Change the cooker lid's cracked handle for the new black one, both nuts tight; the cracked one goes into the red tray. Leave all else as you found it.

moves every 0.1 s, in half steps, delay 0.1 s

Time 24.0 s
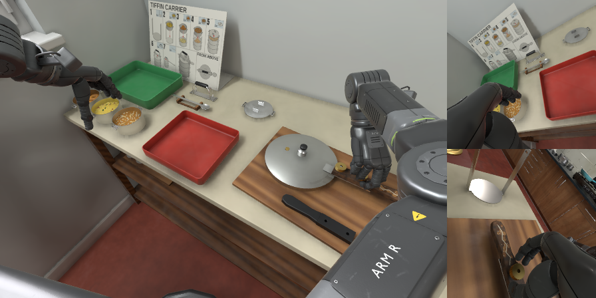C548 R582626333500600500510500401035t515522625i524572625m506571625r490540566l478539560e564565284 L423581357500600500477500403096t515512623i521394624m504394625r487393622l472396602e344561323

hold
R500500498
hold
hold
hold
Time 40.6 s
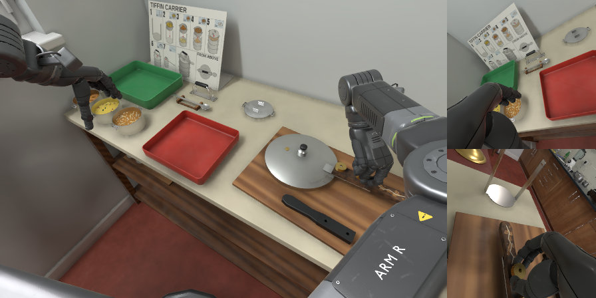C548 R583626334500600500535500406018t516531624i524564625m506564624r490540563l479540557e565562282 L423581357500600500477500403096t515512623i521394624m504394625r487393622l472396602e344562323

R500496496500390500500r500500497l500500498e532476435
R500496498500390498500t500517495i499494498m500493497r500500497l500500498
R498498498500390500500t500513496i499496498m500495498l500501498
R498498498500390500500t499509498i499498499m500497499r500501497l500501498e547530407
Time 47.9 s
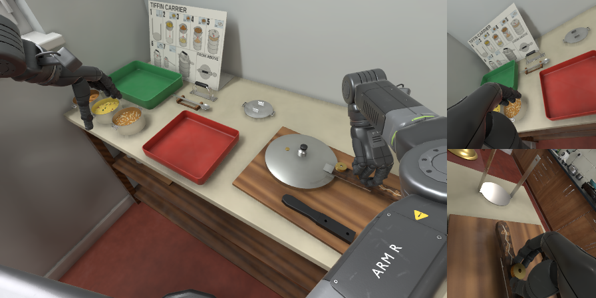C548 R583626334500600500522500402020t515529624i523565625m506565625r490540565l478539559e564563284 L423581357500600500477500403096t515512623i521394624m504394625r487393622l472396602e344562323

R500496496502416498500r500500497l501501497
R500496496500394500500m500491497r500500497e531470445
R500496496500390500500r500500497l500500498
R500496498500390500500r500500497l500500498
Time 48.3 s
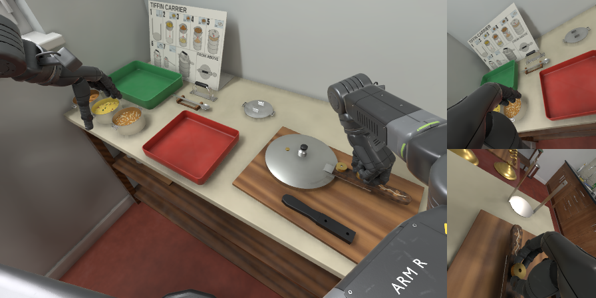C548 R583626334500600500566500425018t516530624i523564624m506564624r490540561l479540555e568560276 L423581357500600500477500403096t515512623i521394624m504394625r487393622l472396602e344562323

R498498498500390500500
R498498498500388500500t500517494i499493498m500492497r500501498l500501498e547532407
R498496498502390500500
R500496498502392500500
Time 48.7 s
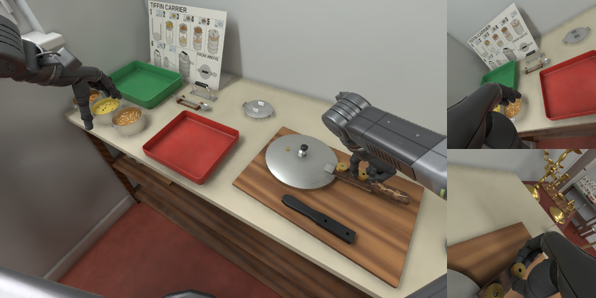C548 R583626333500600500600500493018t516531624i523564624m506564624r490540558l479540553e576560260 L423581357500600500477500403096t515512623i521394624m504394625r487393622l472396602e344562323

R500496498500392500500t500516495m500493497r499501499l500501499
R498496500500390500500
R498496500502390500500
R498496500502398500500t500516495r500501499
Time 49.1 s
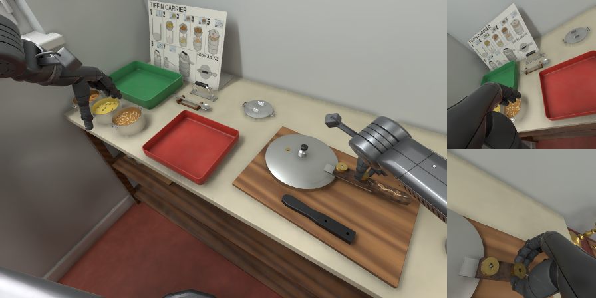C548 R583626333500600499577501564018t515531624i523564624m506564624r490541557l478541552e582569241 L423581357500600500477500403096t515512623i521394624m504394625r487393622l472396602e344562323

R500496498502406500500m500492497l500500499
R500496498502412500500r500501499
R500496498502414500500r500501499
R498496500500416500500
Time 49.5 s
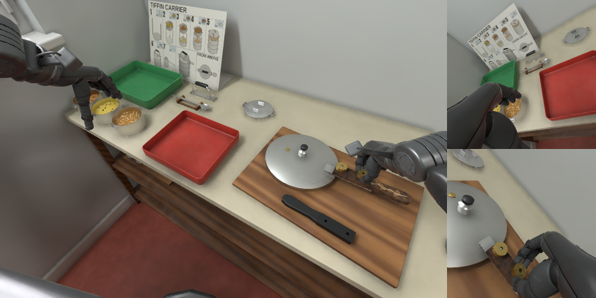C548 R583626333500600500520500598018t514531623i523563624m506564624r490542556l478542551e583574231 L424581357500600500477500403096t515512623i521394624m504394625r487393622l472396602e344562323

R498496500500416500500
R498496500500414500500
R498498498500408500500
R496498498500398500500t502515496i499494499e492508577
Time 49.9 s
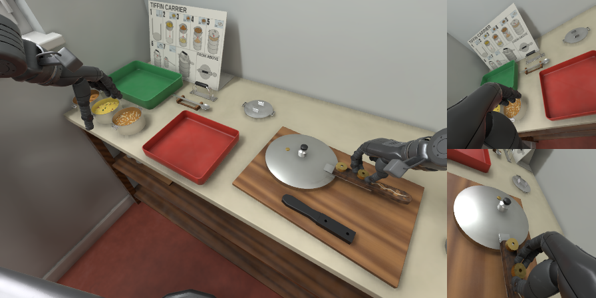C548 R583625333500600500463500593018t514531624i523563624m506564624r490543556l478542551e583574236 L424581357500600500477500403096t515512623i521394624m504394625r487393622l472396602e344562323

R496498498500392500500
R496498498500388500500
R496498498500388500500t502514496i499495498m500493498
R494498499498388500500t502512496m500494498e453498629
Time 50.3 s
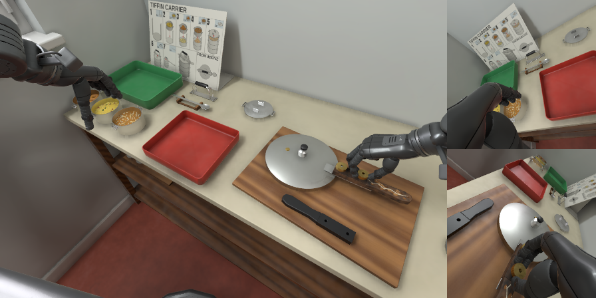C548 R583626333500600501411500545018t514531624i523563625m506564624r490543556l478542551e580575254 L424581357500600500477500403096t515512623i521394624m504394625r487393622l472396602e344561323

R494496499498404498500t502511497i499496499
R494492499498444498500i499497499m500495498
R496490496t501514496i499496499
R497486494498496498500
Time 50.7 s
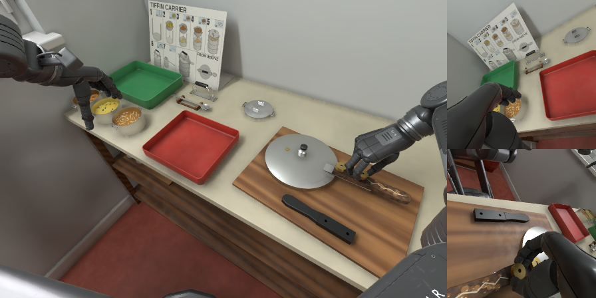C548 R583625334499600501401500485019t515530624i523564625m506564625r490543556l478542551e573575273 L423581358500600500477500403096t515512623i521394624m504394625r487393622l472396602e344562323

R498482496498508498500
R498478498498534498500
R498476498500560500500
R500474496500578500500e536490418
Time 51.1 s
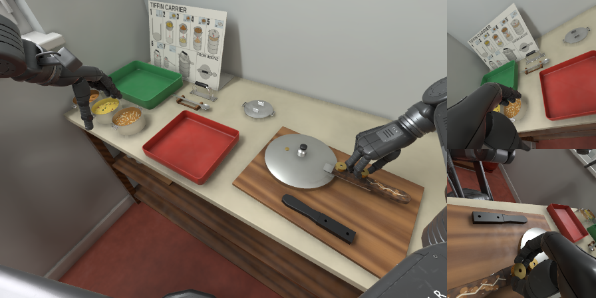C548 R583623334500600500400500493019t515530624i523564625m506565625r490543556l478542551e574574271 L423581357500600500477500403096t515512623i521394624m504394625r487393622l472396602e344562323

R500474496500580500500e532490414
R498478496500572500500e524494423
R496484498502556500500e516496438
R496488500502530502500e507496465
